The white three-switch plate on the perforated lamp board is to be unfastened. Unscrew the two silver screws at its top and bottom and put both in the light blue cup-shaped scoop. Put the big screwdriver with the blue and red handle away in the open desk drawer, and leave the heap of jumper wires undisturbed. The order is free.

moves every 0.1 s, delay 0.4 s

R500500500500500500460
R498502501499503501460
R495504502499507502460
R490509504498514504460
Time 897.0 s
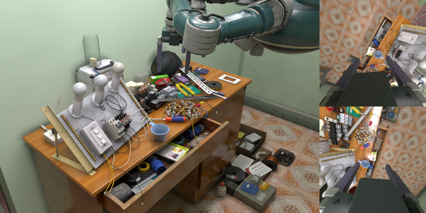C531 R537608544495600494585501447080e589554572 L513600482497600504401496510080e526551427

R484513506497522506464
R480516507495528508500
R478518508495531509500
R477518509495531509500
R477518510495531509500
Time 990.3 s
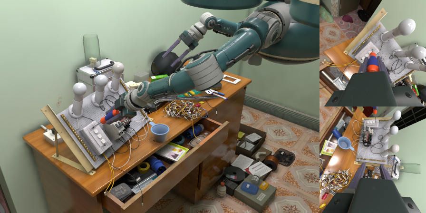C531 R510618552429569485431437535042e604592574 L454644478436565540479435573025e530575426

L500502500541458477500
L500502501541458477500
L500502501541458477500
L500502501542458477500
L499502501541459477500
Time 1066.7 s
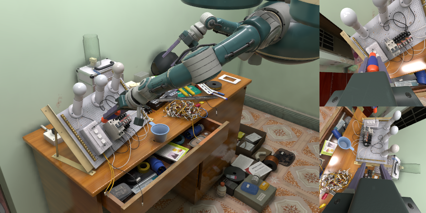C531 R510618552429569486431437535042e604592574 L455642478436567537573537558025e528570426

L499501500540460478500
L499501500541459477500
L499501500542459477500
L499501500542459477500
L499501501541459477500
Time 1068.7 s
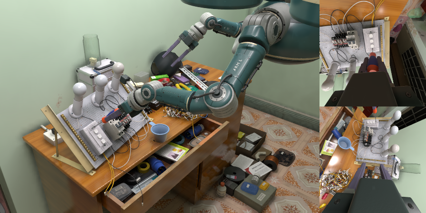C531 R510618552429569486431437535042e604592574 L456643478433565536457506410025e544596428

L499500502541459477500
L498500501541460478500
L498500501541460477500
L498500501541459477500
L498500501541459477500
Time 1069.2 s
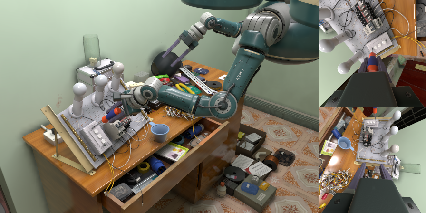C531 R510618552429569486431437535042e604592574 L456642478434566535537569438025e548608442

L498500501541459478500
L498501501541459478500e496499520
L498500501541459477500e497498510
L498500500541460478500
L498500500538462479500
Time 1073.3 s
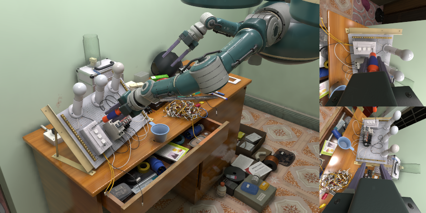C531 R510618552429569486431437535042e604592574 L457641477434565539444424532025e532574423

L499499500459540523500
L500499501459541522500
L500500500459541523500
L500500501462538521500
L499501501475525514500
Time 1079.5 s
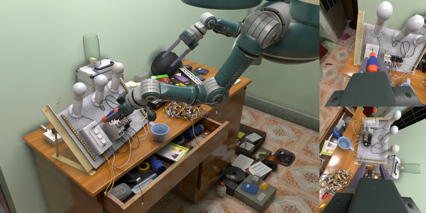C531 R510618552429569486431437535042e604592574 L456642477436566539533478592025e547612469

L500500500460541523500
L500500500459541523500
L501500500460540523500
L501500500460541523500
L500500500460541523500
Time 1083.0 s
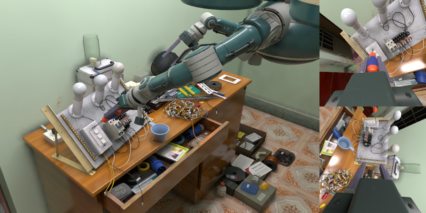C531 R510618552429569486431437535042e604592574 L456642478436567537573537558025e529569425

L498501501
L497502501
L497502501
hold
hold
L499499500
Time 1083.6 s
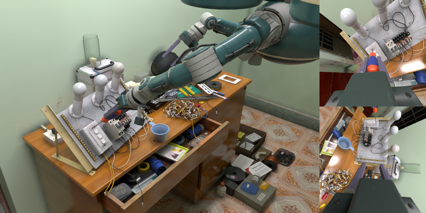C531 R510618552429569486431437535042e604592574 L456642478436567537573537558025e529570426

L501498499
L501498499
L500500500
L498501501
L498502502
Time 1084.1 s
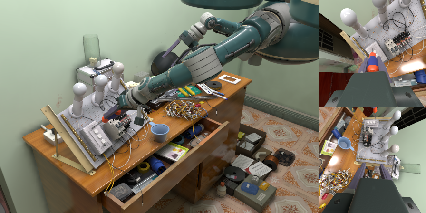C531 R510618552429569486431437535042e604592574 L456642478436567537573537558025e529570426

L498501501
hold
hold
L499500500516484491500
L498501500532468482500
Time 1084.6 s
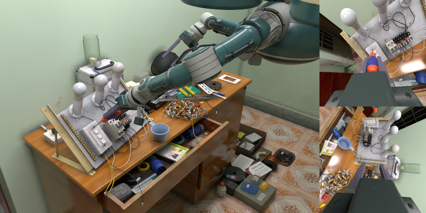C531 R510618552429569486431437535042e604592574 L456642478436567537573537558025e529570426

L499501500540460478500
L499501500541458478500
L499501500541458477500
L499501500541459477500
L499501500542459477500
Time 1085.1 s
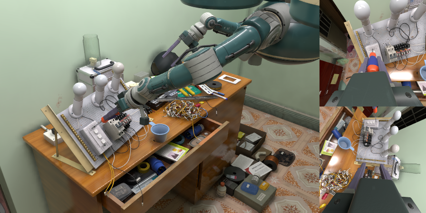C531 R510618552429569485431437535042e604592574 L455642478437567538556506582025e529570426

L499502501541459478500
L499501501541459477500
L499501501541459477500
L499501501542458477500
L499502501542458478500
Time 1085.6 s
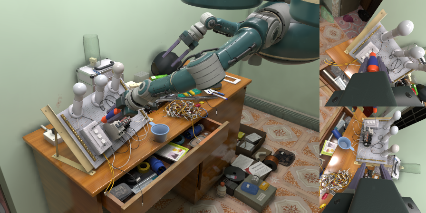C531 R510618552429569485431437535042e604592574 L456642477436566539479435573025e531573424

L499502501541458478500
L499501501541459478500
L499501501541459477500
L499501501541459477500
L499501502541459478500
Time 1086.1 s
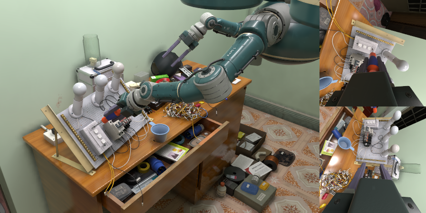C531 R510618552429569485431437535042e604592574 L456642477434564539426435482025e536582423

L499501502541458478500
L499501502541459478500
L499501502541459477500
L499500502540459477500
L498500502541459477500
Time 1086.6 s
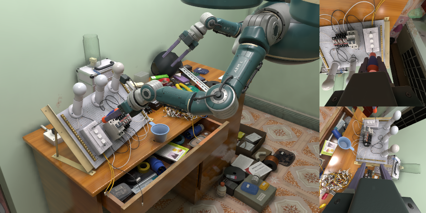C531 R510618552429569486431437535042e604592574 L456642478433565537457506410025e544598429

L498500501541459477500
L498500501541459478500
L498500501541459478500
L498500501540459478500
L498500501541459477500
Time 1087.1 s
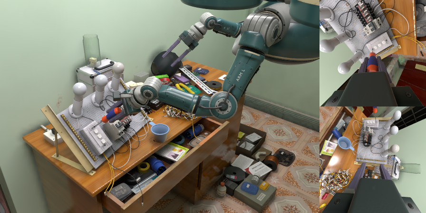C531 R510618552429569486431437535042e604592574 L456642478434567536537569438025e549609444

L498500501541460478500e495499523
L498501501541460478500e497498511
L498500500541459477500e497498503
L498500500541459477500
L498501500538462479500
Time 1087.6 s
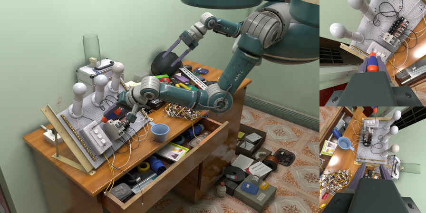C531 R510618552429569486431437535042e604592574 L456642478436567536577554535025e548613460

L498501501525475487500
hold
hold
L498500501500500500500
hold
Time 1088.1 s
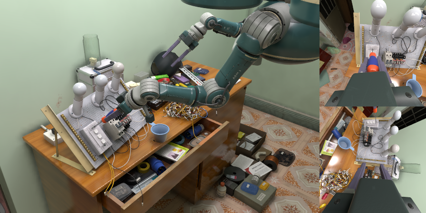C531 R510618552429569486431437535042e604592574 L456642477436567539537482591025e547612467

hold
L501498499
L503496498496504502500
L503496498483517510500
L501498499469531518500
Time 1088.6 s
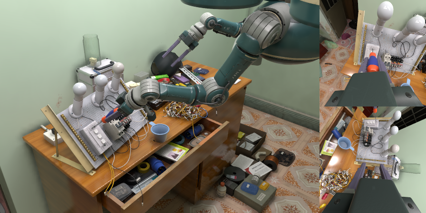C531 R510618552429569485431437535042e604592574 L456642477436567539532477592025e547612469

L500499500461539522500
L500499500459541523500
L500499501460541523500
L501500501460541523500
L501500500460540523500
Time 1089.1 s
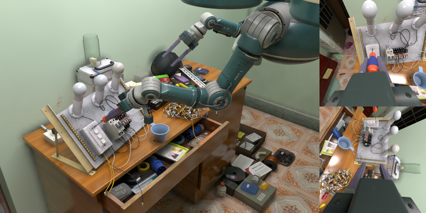C531 R510618552429569485431437535042e604592574 L457641477436567538559511580025e548613464

L501500500460540523500
L500500500459541523500
L500500500459541523500
L500500500459541523500
L501500500460541522500e491476470
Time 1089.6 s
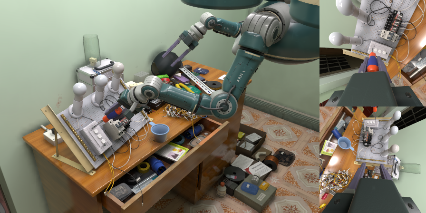C531 R510618552429569485431437535042e604592574 L457641477435567536570571495025e550611448

L500500499459541523500
L500500499460541523500
L500500500460541523500
L500500499460540522500
L500500499459541522500
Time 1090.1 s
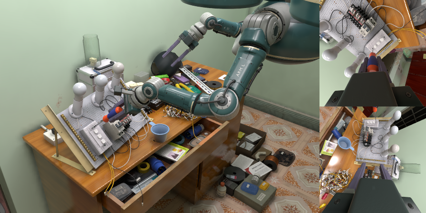C531 R510618552429569485431437535042e604592574 L457641477434566536505551414025e547602433

L500500499459541523500
L500500499459541523500
L500500500460540522500
L499499500460540522500
L499499500460540522500
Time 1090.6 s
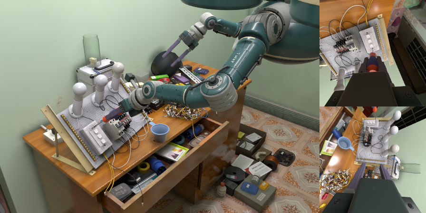C531 R510618552429569485431437535042e604592574 L457641477433564537435473429025e540588423

L499499499459541523500
L500499500459541523500
L500499500460540522500
L500499501460541522500
L499499500459541523500
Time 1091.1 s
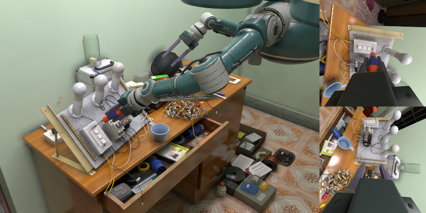C531 R510618552429569486431437535042e604592574 L457641477435565539438424522025e533575423

L500499500459541523500
L500499500459540523500
L500499501459541523500
L500500501459541523500
L500500501462538521500
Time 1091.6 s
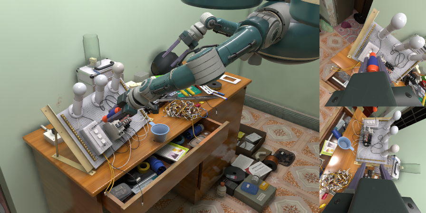C531 R510618552429569486431437535042e604592574 L457641477436566539511458590025e530570424

L499501501475525514500
L498502501
L499502501498502501500
hold
hold
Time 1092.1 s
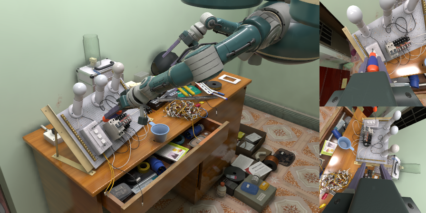C531 R510618552429569486431437535042e604592574 L457641477436567537571533562025e529568425

hold
L499500500
L498501501
L497502501
L498502501
hold
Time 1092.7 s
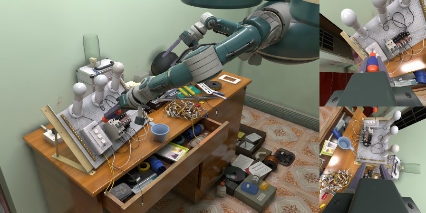C531 R510618552429569486431437535042e604592574 L456641478436567537573537558025e529569425

hold
L499501500516484491500
L498501500532467482500
L499501500540460478500
L499501500541459477500
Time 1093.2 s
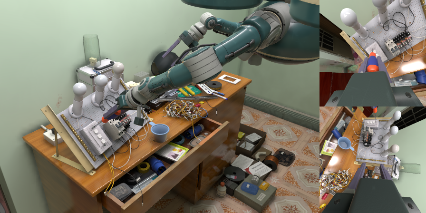C531 R510618552429569485431437535042e604592574 L456642478436567537573537558025e529570426

L499501500542458477500
L499501500541458477500
L499501500541459477500
L499501500542458477500
L499502501542458477500
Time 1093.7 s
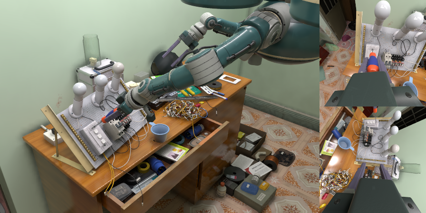C531 R510618552429569485431437535042e604592574 L456642478436567539528473592025e529571425

L499502501541459477500
L499502501541459477500
L499502501541458477500
L500502501542458477500
L499502501542458477500
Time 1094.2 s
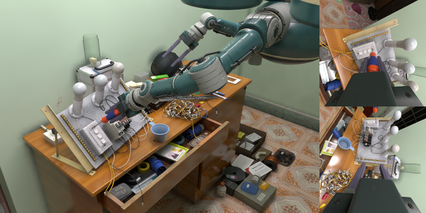C531 R510618552429569485431437535042e604592574 L456642477435565539450424542025e532576424

L499501501541458477500
L499501502541459477500e515531515
L499501502541459478500
L499501502541458477500
L499501502541458477500
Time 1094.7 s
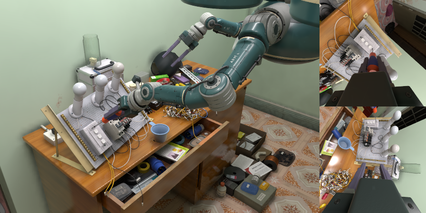C531 R510618552429569485431437535042e604592574 L456642477434564538428459444025e540588424

L499501501541459477500
L499501501541459478500
L499501501541459477500
L499500502541459477500
L498500501541459477500
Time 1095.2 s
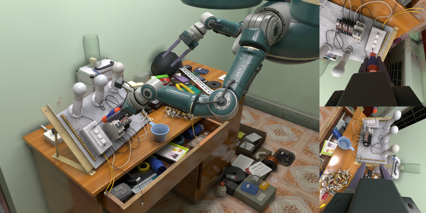C531 R510618552429569486431437535042e604592574 L456642478434566536488538408025e547603434

L498500501541459477500
L498500501541459477500
L498500501540459478500
L498501501541459478500e496500524
L498501500541459478500e496499512
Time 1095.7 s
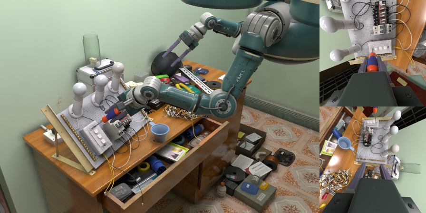C531 R510618552429569486431437535042e604592574 L456642478435567536562574474025e549611450

L498501500541459477500e497499504
L498501500541459477500
L498501500538462479500
L498501501525475486500
L498501501510490494500
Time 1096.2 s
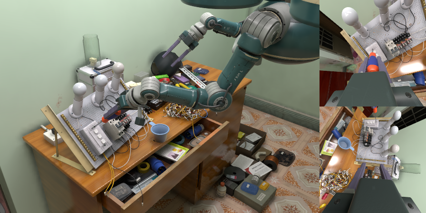C531 R510618552429569486431437535042e604592574 L456642478436567537568527568025e548613462

L499501501502498499500
hold
hold
L501498499
L504496498497503502500
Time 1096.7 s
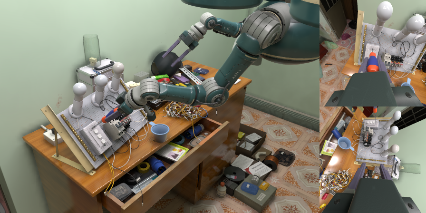C531 R510618552429569485431437535042e604592574 L456642477436567539532477592025e546612469

L503496498483517509500
L501498499469531518500
L500499500461539522500
L501500501459541523500
L500500500459541523500
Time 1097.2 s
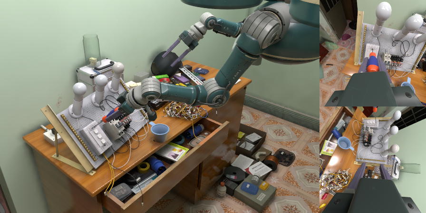C531 R510618552429569486431437535042e604592574 L457641477436567539536482591025e547612468

L500500500460541523500
L500499500460541523500
L501499501460541523500
L501500501460541523500
L501501500460541523500
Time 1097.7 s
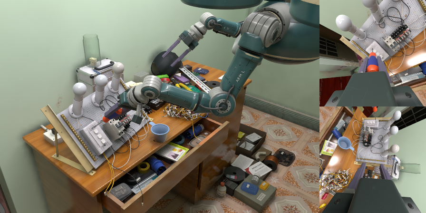C531 R510618552429569485431437535042e604592574 L457641477436568536577554534025e550613454

L500500499459541523500e493479469
L500500499459541523500
L500500500459541523500
L500500500460540522500
L500500500460541522500
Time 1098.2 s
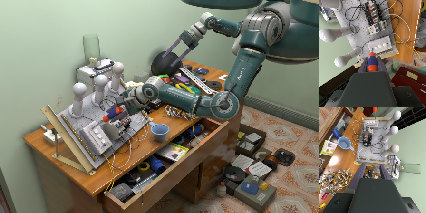C531 R510618552429569485431437535042e604592574 L457641477434566536537570438025e549607438

L500500499460541523500
L500500499460540523500e484467487
L500500499459540523500
L500499499459541522500
L500500499460541522500
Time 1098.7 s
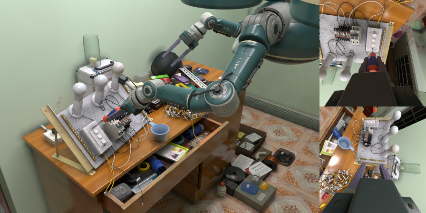C531 R510618552429569485431437535042e604592574 L457641477433565537457506410025e543594426

L499499499460540522500
L499499500460540522500
L499499500460540522500e492489503
L499499499460540523500
L500500500459541523500
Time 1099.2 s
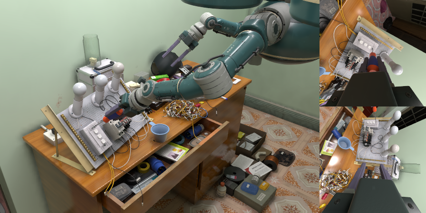C531 R510618552429569485431437535042e604592574 L457641477434564539426435481025e535578422

L500499500459541523500
L500499500459541523500
L500499501459541522500
L500499501460540522500
L500499501460540523500
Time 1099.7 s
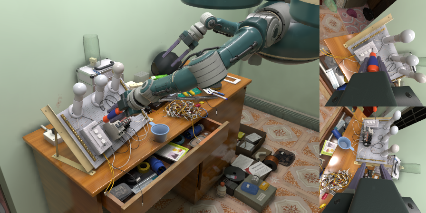C531 R510618552429569486431437535042e604592574 L457641477435565539478435573025e531572423

L500500501459541523500
L499500501461539522500
L499501501475524514500
L499502501490510506500
L499501501
